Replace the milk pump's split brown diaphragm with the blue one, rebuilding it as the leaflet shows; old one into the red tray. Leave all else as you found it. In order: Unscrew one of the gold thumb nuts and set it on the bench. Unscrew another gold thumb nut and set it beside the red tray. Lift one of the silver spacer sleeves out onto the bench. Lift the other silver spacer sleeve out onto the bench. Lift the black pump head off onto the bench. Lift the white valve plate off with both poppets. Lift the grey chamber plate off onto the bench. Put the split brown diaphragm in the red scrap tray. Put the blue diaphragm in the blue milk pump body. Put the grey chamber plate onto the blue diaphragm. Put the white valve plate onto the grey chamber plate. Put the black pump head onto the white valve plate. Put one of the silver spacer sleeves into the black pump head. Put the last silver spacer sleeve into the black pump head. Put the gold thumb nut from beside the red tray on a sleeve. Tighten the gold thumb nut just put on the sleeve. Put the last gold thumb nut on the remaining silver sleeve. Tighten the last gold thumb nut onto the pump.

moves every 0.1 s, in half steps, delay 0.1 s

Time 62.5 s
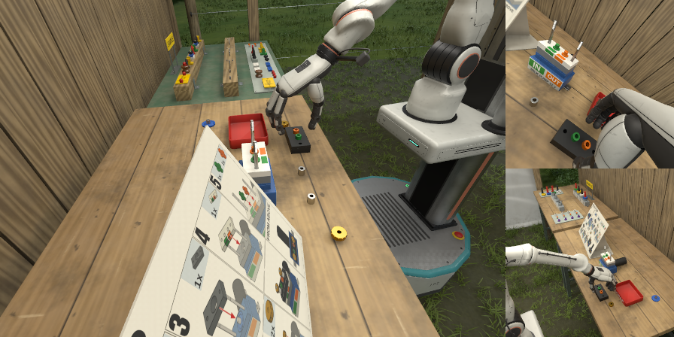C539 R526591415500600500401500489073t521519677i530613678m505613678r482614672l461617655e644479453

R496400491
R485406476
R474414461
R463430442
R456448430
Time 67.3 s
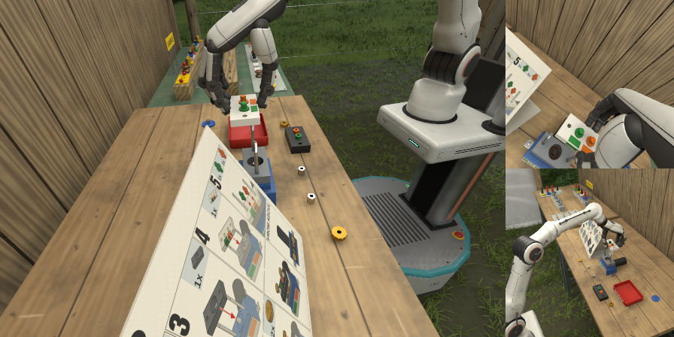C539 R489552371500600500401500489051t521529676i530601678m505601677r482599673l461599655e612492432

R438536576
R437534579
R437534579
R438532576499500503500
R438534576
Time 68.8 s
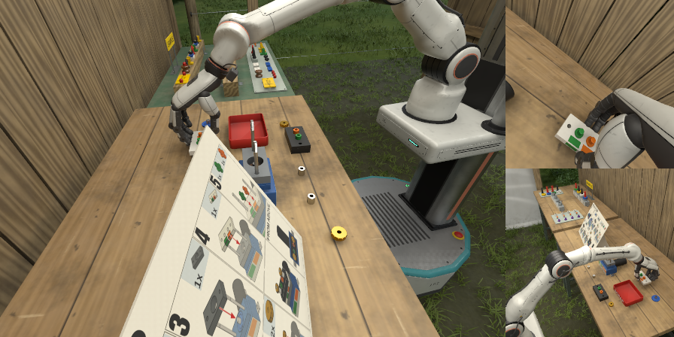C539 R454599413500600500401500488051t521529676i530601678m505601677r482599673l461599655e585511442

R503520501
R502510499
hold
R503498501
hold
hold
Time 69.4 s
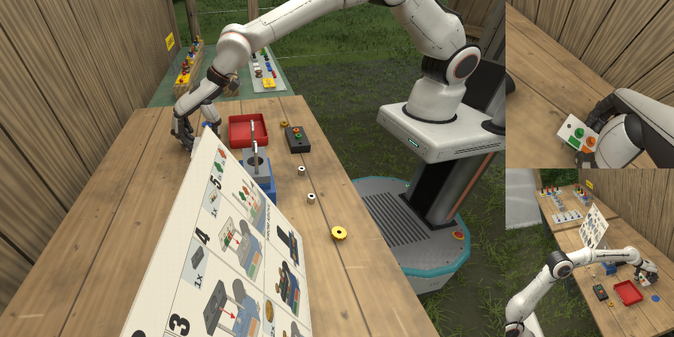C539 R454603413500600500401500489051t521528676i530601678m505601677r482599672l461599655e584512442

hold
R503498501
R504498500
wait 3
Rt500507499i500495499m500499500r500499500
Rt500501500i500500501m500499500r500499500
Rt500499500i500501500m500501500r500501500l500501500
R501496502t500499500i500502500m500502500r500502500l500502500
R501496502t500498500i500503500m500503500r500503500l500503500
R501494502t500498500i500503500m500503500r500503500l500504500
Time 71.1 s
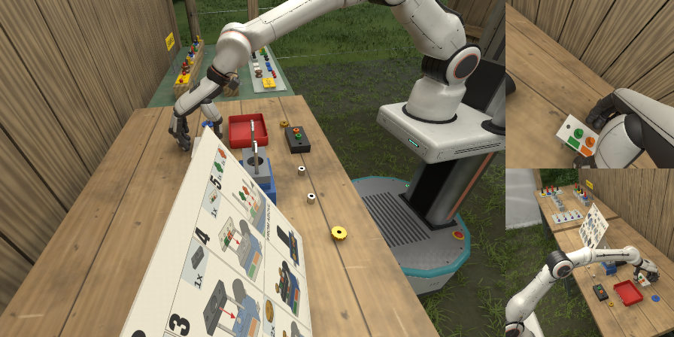C539 R454602413500600500401500489072t521520677i530613678m505612678r482613673l461615655e585512442

R503478501
R502456499
R502428499
R504408498
R509398491
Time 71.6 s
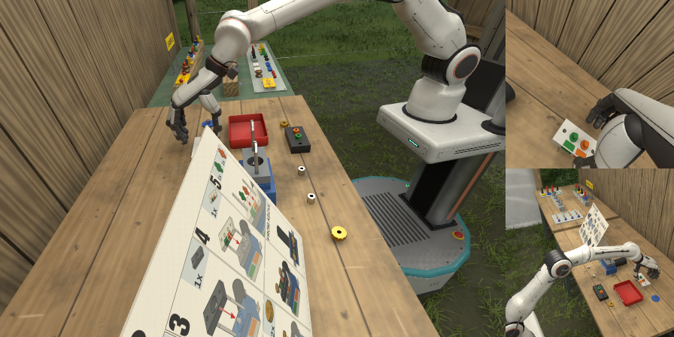C539 R454594412500600500401500489073t521519677i530613678m505613678r482613673l461617655e586509442

R520400480
R534412463
R549424448
R558444435
R565458429
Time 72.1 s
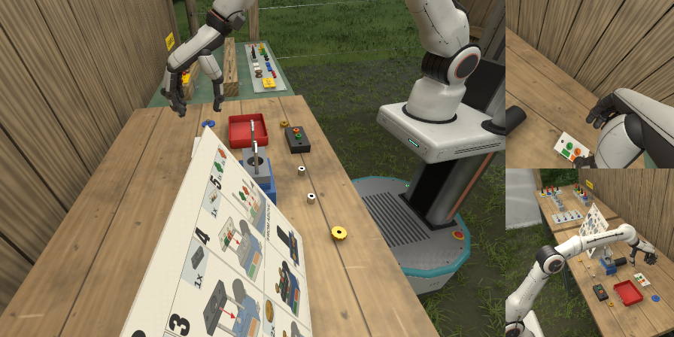C539 R461569405499600500401499489073t521519677i530613678m505613678r482614673l461617655e594502440

R566466427
R568464426
R568464426
R568464426
R568468426
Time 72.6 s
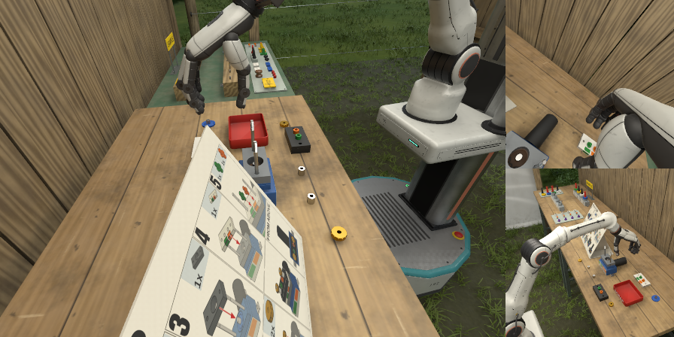C539 R479558384499600500401499489073t521519677i530613678m505613678r482614673l461617655e606494435

R567478429
R556516440
R543556454
R523586477
R509596496499500498500
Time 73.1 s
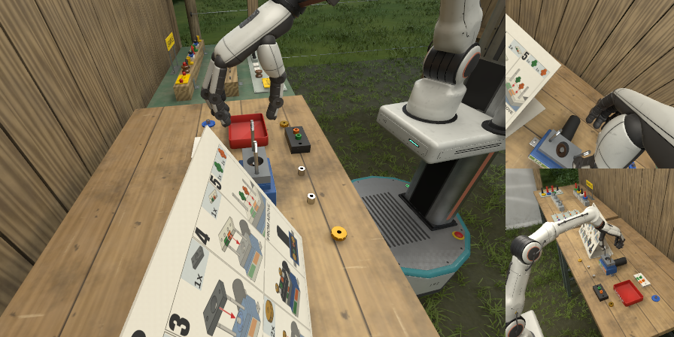C539 R494560366499600500401499489073t521519677i530613678m505613678r482614673l461617655e614491431

R502590505
R502578505t500503500i500497500m500498500r500497500l500498500
R502558504t500506500i500495500m500495500r500495500l500496500
R502538504r500495500l500496500
R501516502t500504500i500495500m500495500r500495500l500496500
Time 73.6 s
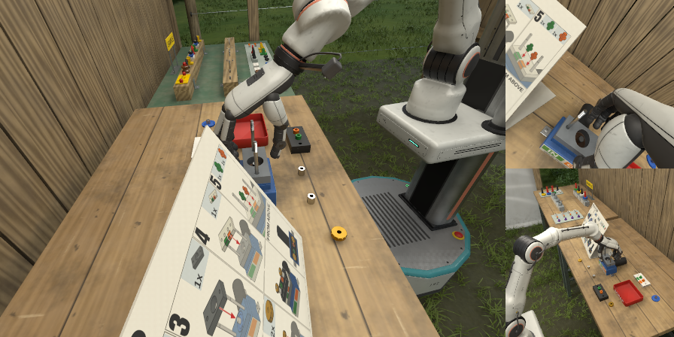C539 R495583365500600500401500489068t521522677i530611678m505611678r482611673l461615655e612493429

Rt500504500i500496500m500496500r500495500l500496500
Ri500496500m500496500r500495500l500496500
Rt500504500i500496500m500496500r500495500l500496500
R502498504t500504500i500496500m500496500r500495500l500496500
Rt500499500i500501500m500496500r500495500l500496500
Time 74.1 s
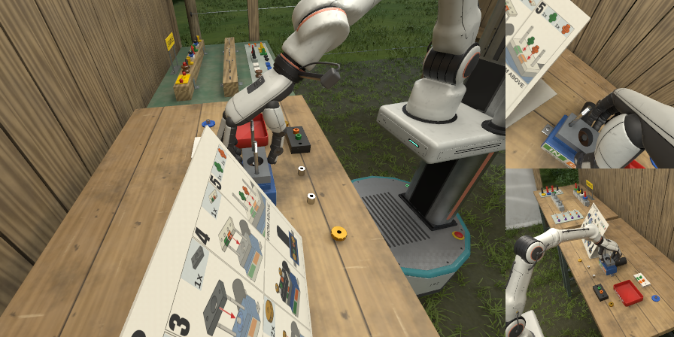C539 R495585365500600500401500489055t521528677i530604678m505604678r482603673l461609655e611493429

Rt500503499i500499500m501500500r500497500l500495500
Rt500511498i500495499m500499499r500499500l500496500
Rt501519497i500491499m500497499r500498499
Rt501521496i500491498m500495499r501497499
Ri500490498m500494499l500499500
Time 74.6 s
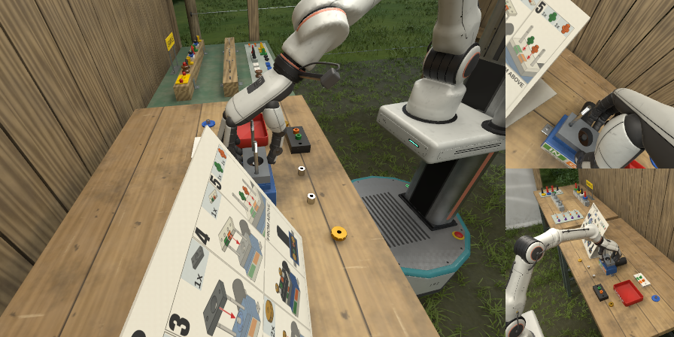C539 R495585365500600500401500489052t522530676i530603678m505602677r482601673l461602655e611493429

R501498502i499489498l500498500
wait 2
R503496501
R503490503
R503480503
R502470504
R501462502
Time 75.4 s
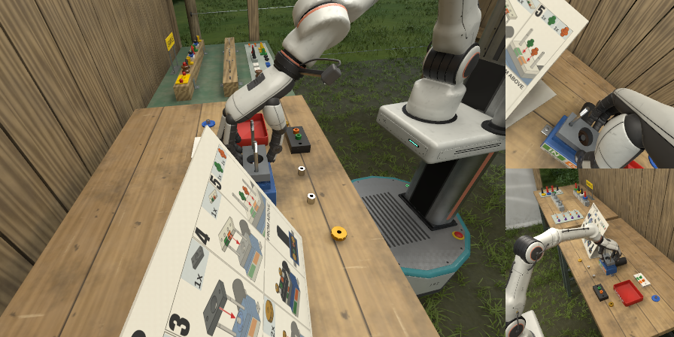C539 R495583365500600500401500489051t522531676i529603678m505602678r482601673l461600655e612493429

R503456501
R503440501
R501426502
R501420502
R501418502
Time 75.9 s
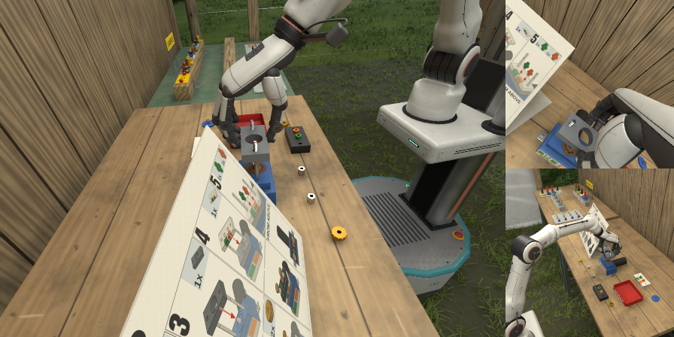C539 R495568365500600500401500489051t522530676i529603678m505602678r483600673l461600655e614491430

R502418499
R505418496
R515426485
R526434469
R540454447
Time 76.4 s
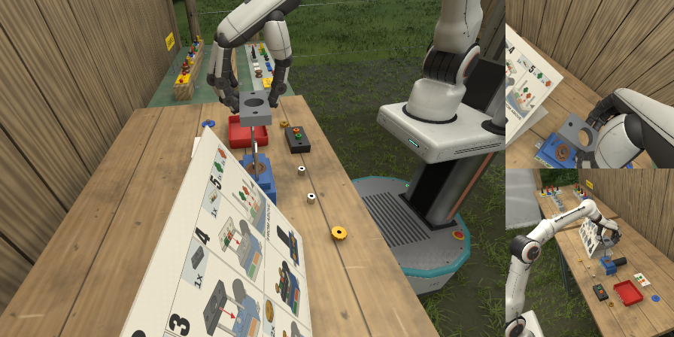C539 R497547362500600500401500489051t522530676i529603678m505602678r483600673l461600655e615491430

R552476429
R560496419500498500500
R562504418
R562508418t499519496i500489498r500497499
R562510418
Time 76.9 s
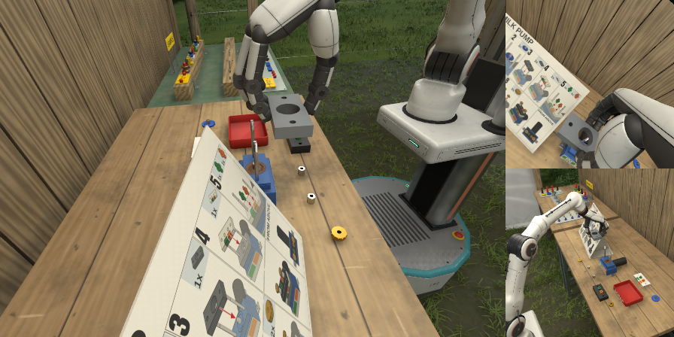C539 R512544341499600500401499489051t522530676i529603678m505602678r483600673l461600655e618492423

R561510416499498498500
R560508419
R560508419
R562512418500498500500
R557522422
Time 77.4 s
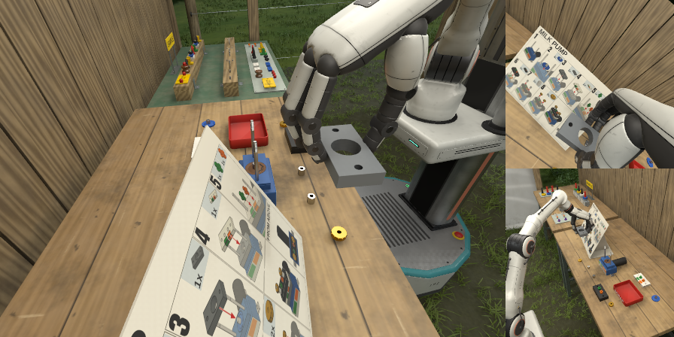C539 R528547317500600500401500488051t522530676i530603678m505602678r482600672l461600655e620497411

R555536427
R543560444
R531582462
R516596482
R506600495
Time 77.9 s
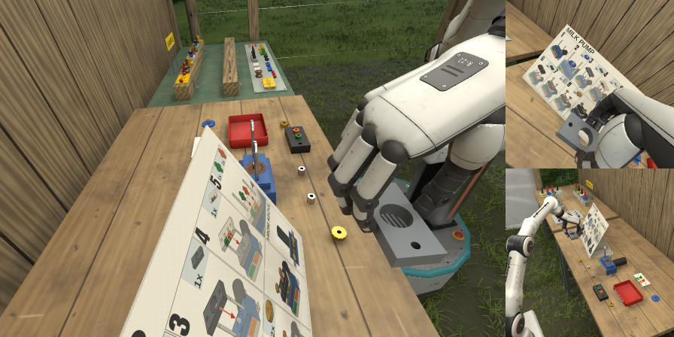C539 R540564301500600501401500487051t522530676i530603678m505602678r482600672l461600655e622504401

R503602503
R502602504
R500594504
R500588504
R502568505
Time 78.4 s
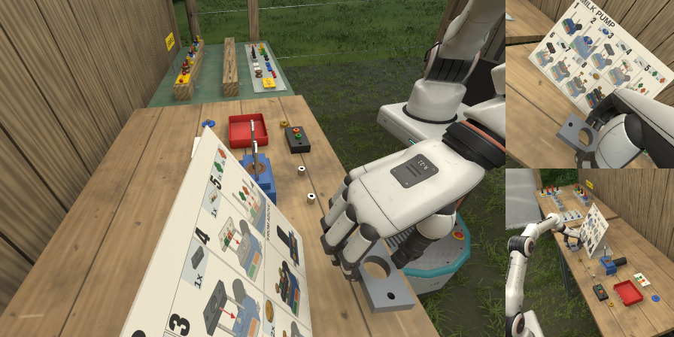C539 R540592300500600500401500487051t522530676i530603678m505602678r482600672l461600655e621506399

R502548504
R501528502
R502520504
R502508504
hold
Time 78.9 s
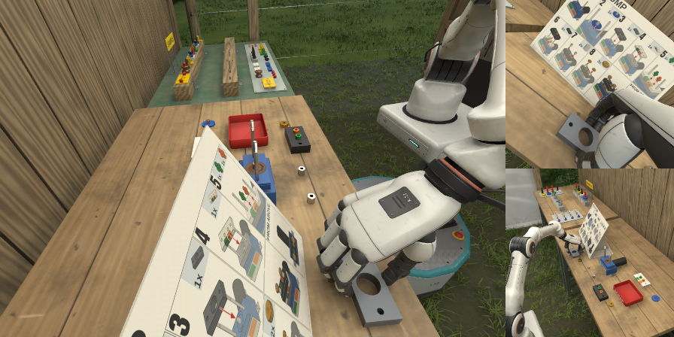C539 R540603300500600500401500487051t522530676i530603678m505602678r482600672l461600655e620509397

hold
Rt500510498i500495499m500497499r500499500
Rt501500500i500499500m500499500r500499500
Rt500499500i500501500m500501500r500501500l500501500
Rt500499500i500502500m500502500r500502500l500502500
R503496501t500499500i500503500m500503500r500503500l500503500
R501492502t500498500i500503500m500503500r500503500l500504500
R501478502t499492500i500508500m500508500r500511500l500513500
R501464502m500508500l500512500
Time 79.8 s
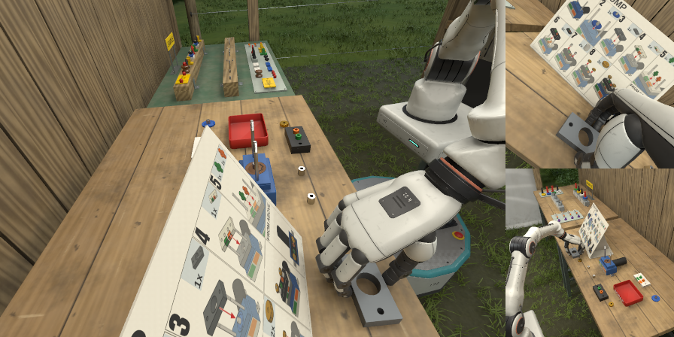C539 R540603301500600500401500487057t522527676i530606678m505605678r482604673l461603655e620509397

R503442501l500509500
R503428501t500498500
R501420502m501501500r500501500
R501426502
R501442502
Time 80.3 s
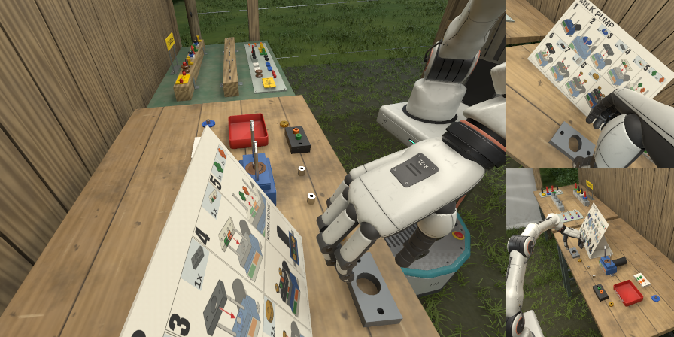C539 R540587300500600500401500487072t521520676i530613678m505613678r482613673l461616655e622505400

R501460502
R501480502
hold
hold
hold
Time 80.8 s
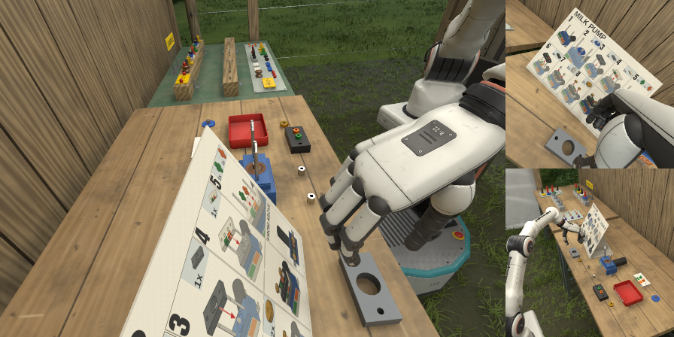C539 R540578300500600500401500487072t521520676i530613678m506613678r482614673l461616655e622505400

hold
Rt500496501i499505502m500493498r500498500
Rt500486502i497517502m500475484r500482495l502490499
Rt500474501i494524501m501457459r502456470l505464489
Rt500472498i493525497m503459441r504447437l509444462
Rt500480497i495517496m502480452r503467433l506455440
Rm501493473r501490462l503480446
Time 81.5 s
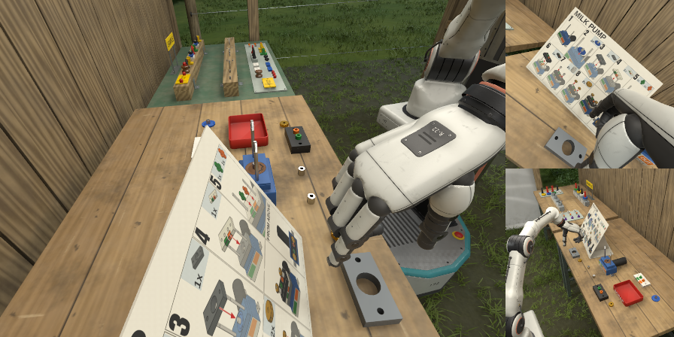C539 R540578300500600500401500487090t521493678i524640679m507568635r484566638l466575641e622505400

Rm500499489r501500489
Rr500500497
R502494504t500506502i500497501r500501494l501500496
R502478504t500512502i500491502r500501495
R503456503t500514501i500488501
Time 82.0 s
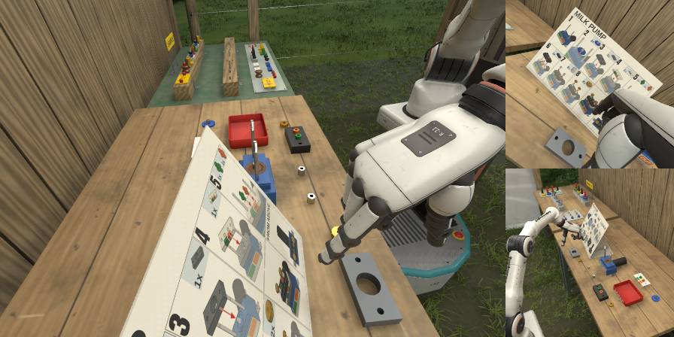C539 R540578300500600500401500487098t521486676i521648677m508562606r486556596l469555586e622505400

R503428501t501510499i500489500
R501408502t500508499i500489499
R501398502t500511500i500488500
R501396502t500514500i500487500
R501404502t500513500i500486500
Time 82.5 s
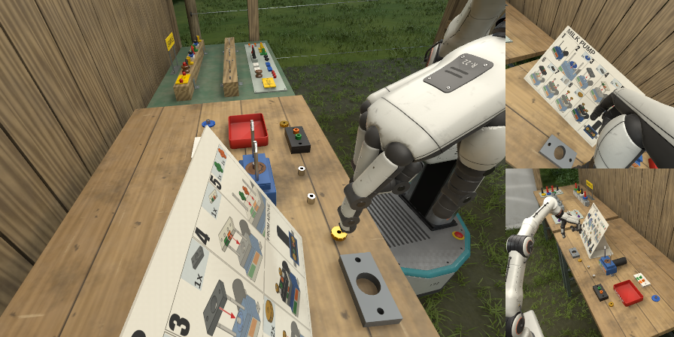C539 R540558301500600500401500488068t521505676i522627678m508562606r486557594l470555584e622504401

R498412505500498500500t501510499i500487494
R491418515500494500500t500509495i500487487
R483424530502490499500t500510487i502488480
R473438543501488497500t501509483i502490485
R466460552499484498500t500503491i502491493
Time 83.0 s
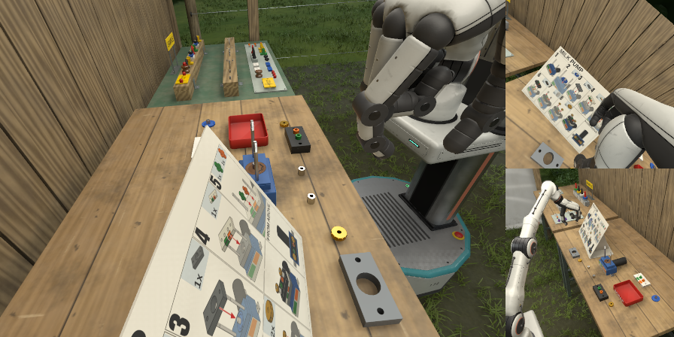C539 R538534303499600500401499484037t522525671i522603664m508562606r486557594l470555584e618511397

R464480556498482501500t501505491i501490499
R463488560498482501500t501509494i500495500
R462496558498482501500t502511495i501495500
R461500559498482501500t501509499i500496500
R461500559498482501500
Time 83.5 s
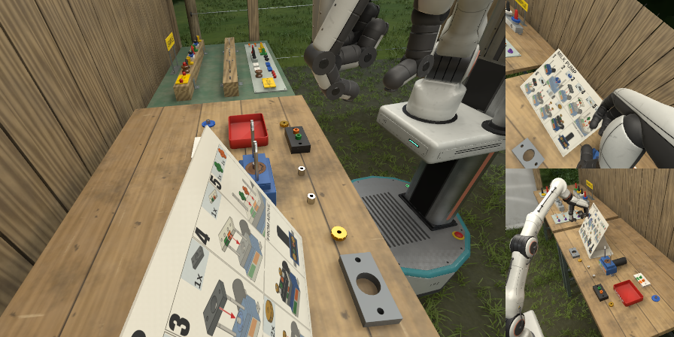C539 R527529318500600500406500467019t524537655i524592657m508562605r486557594l470555584e617499411

R461500559498482501500t500502500
R461500559498482501500
R461500559498482501500t500502499
R461500559500482500500t500499499
R461500559500482500500t501502499i501495498m500500499r500500499l500500499
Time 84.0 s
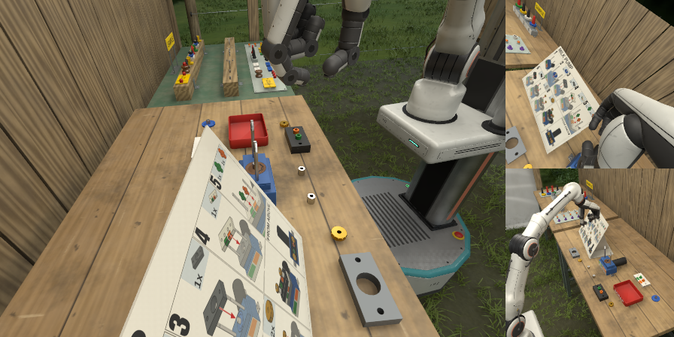C539 R516530334500600500413500451012t524543655i525590657m508562605r486557594l470555584e616494422

R461500559498482501500t500501500i500498499m501500500r499500500l500500501
R461498559498482501500t501503500i501497499r500500499l501500500
R461500559498482501500t501507498i501494497m500500497r500501496l501501497
R461506559500484500500t500501500i500499500m499500501r501500500l501500500
R464514556500484500500i499503501r500500501l500500501
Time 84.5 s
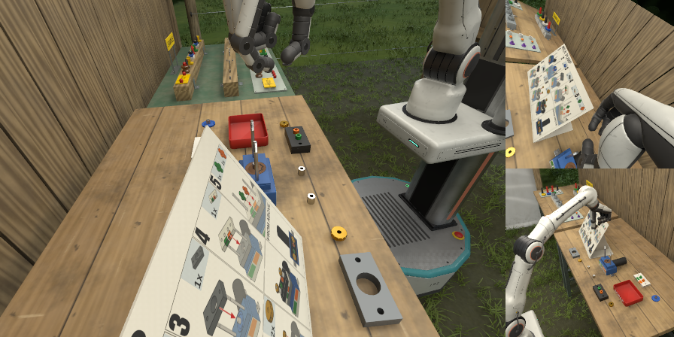C539 R505531349500600500423500436006t525546654i526585655m509562604r486557592l470556583e611493429

R465524553500484500500
R472534545500486500500t500499501l500500501
R479544536498490501500
R487550525498494501500
R492554517500496500500
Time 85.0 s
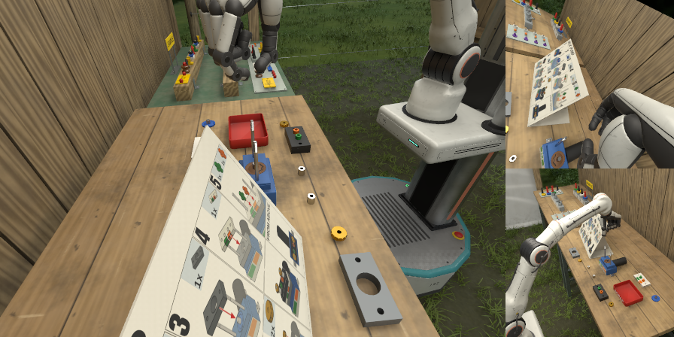C539 R496539362500600500433500426008t525545655i525588656m509562606r486557593l470555585e606495434

R498556510
R500558504
R502558504
R502560504
R503558503
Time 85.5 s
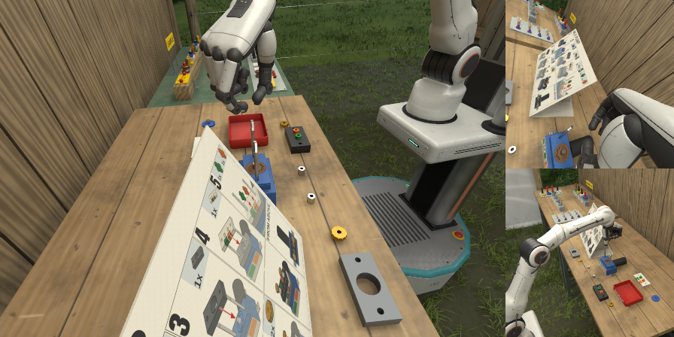C539 R494555364500600500435500424008t525545655i525588656m509562606r486557594l470555585e606494435

R503558501
R503558501
R502558504
R502558504
R501556502
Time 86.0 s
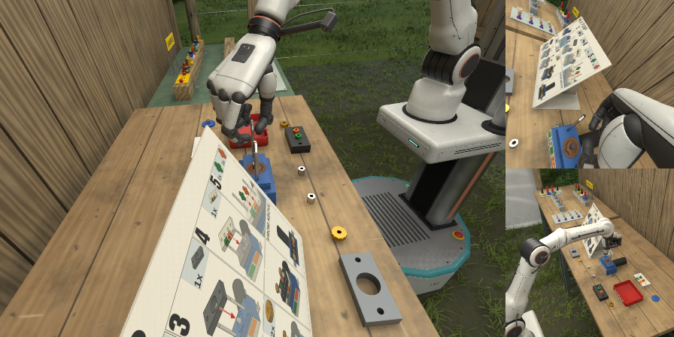C539 R494572364500600500435500424008t525545655i525588656m509562606r486557594l470555585e606495435

R503554501
R503548503
R502532504
hold
hold
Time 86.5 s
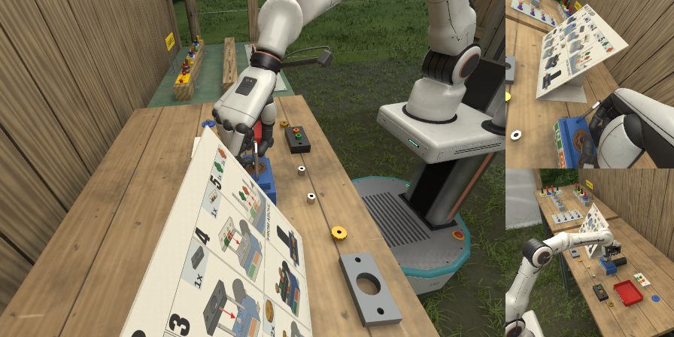C539 R494586364500600500435500424008t525545655i525588656m509562606r486557594l470555585e604496434

hold
hold
R503510501
R503520503
R502524504
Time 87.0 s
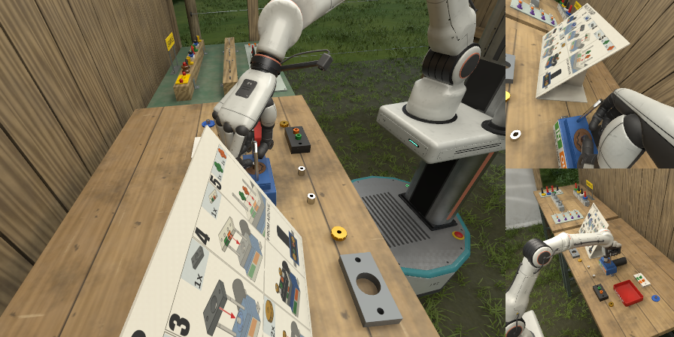C539 R495588364500600500435500424008t525545655i525588656m509562606r486557594l470555585e604496434

R502520504
R503512501
R501502502i501500500
hold
Ri500500501
Ri499500501
R503502501
R503506503i499500501
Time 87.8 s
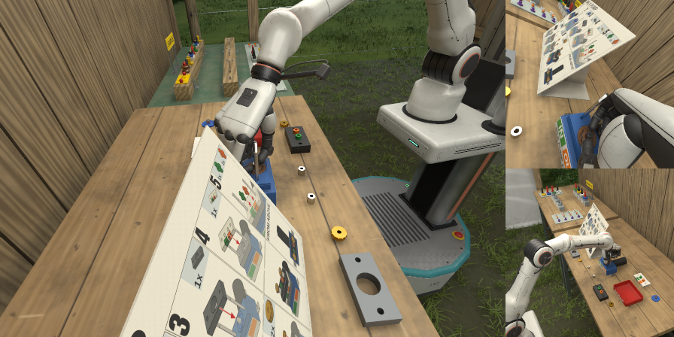C539 R495592364500600500435500424008t525545655i525588656m508562606r486557594l470555585e603497433

R502498504i499501501
hold
R501498502
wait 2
Ri499501500
Rt500505500i501495500
R502496504
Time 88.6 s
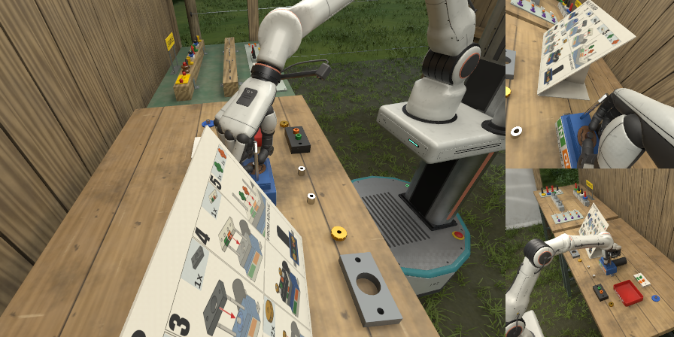C539 R494591364500600500435500424008t525545655i525588657m509561606r486557594l470555585e603497433

Ri501495500
R503496501t499498500i500495500
Ri500495500
Rt500500499i500499499
Rt501504498i501498497m500500497r500500498l500500498
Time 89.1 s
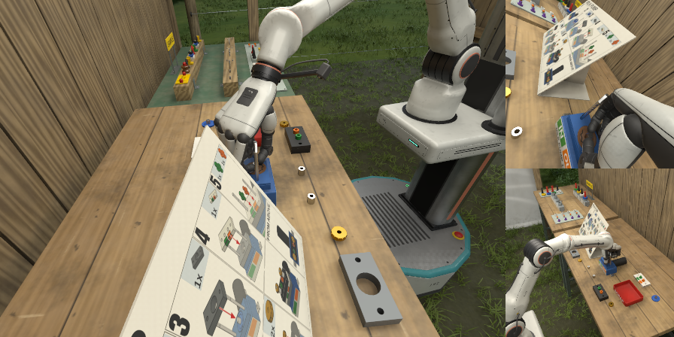C539 R495591364500600500435500424003t524547655i526581658m509561605r486557594l470555585e603497433

Rt501506498i501496497m500499495r500500496l501500496
Rm500500495r500500496l501501496
Rt500505498i500495498m500500495r500500496l501501496
Rm500500495r500500496l501501496
Rm500500496r500501496
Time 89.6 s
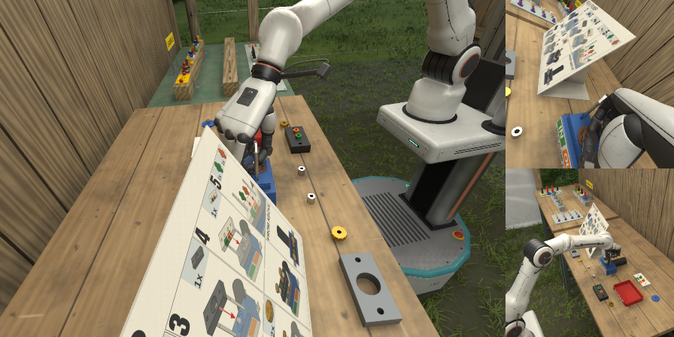C539 R495591364500600500435500424000t524550654i526581656m509561599r486557588l470556579e603497433

Rt501505499i501495498m500500496r500501496l500501497
R502490504m500500496r499501496l500501497
R501472502m500500496r499501496l500501497
R501448502m500501496r499501497l500501497
R501428502
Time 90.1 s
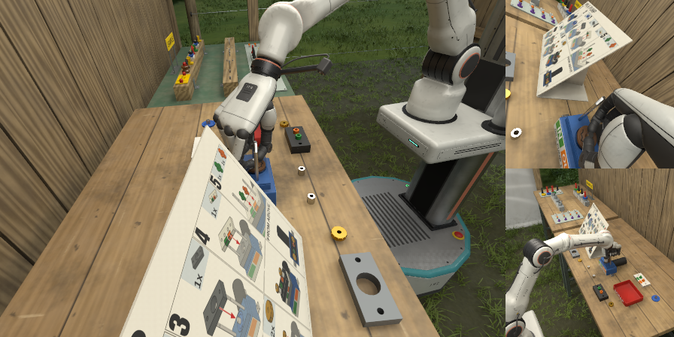C539 R495588364500600500435500424000t524550654i526581656m509561592r486558582l470558574e603496434

R501416502m500502498r500502498l500501498
R501412502
R502414504
R500416511r499502499
R500426529
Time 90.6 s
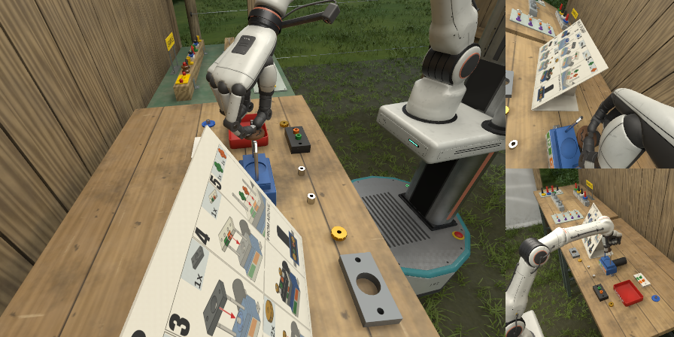C539 R495565364499600500435500424001t524550654i526581656m509563589r486560580l469559572e607494435

R497446556
R494476579499498498500
R492508591
R491532594499498498500
R493538593500498500500
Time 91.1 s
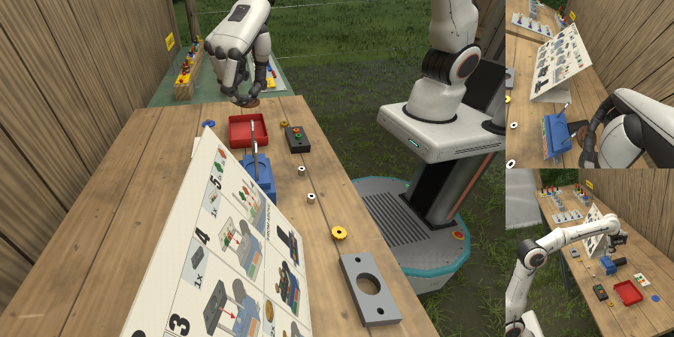C539 R493558383500600500435500424001t524550654i526581656m509563589r485561579l469559572e609491442

R494540595
R493540593502498499500
R491540594
R493540593500498500500
R495542592500498500500
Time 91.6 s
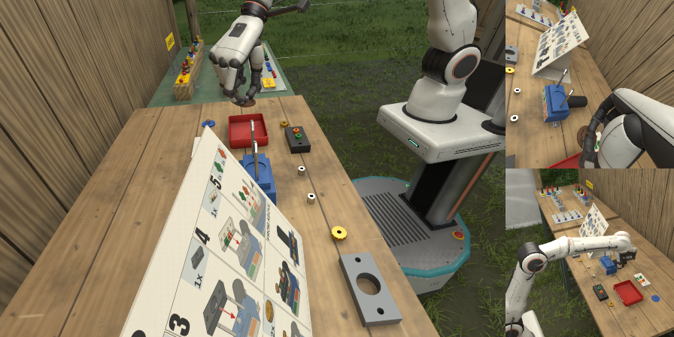C539 R490570408500600500437500422001t524550654i526581656m509563589r485561579l469559572e609490450

R494546590502498499500
R495556577
R497574558
R499588538
R501592517
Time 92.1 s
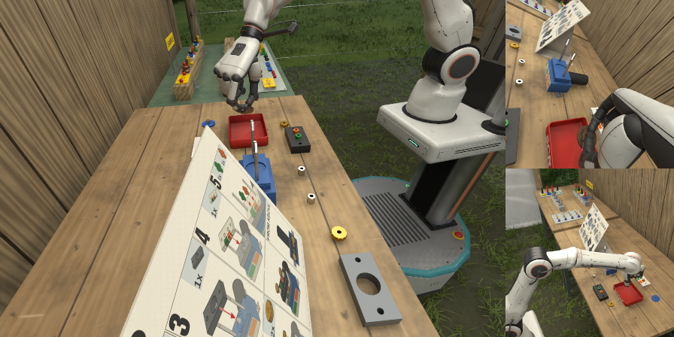C539 R489587428500600500438500422001t524550654i526581656m509563589r485561579l469559572e605492456

R501584506
R502564499
R502544499
R502528499
R503514501
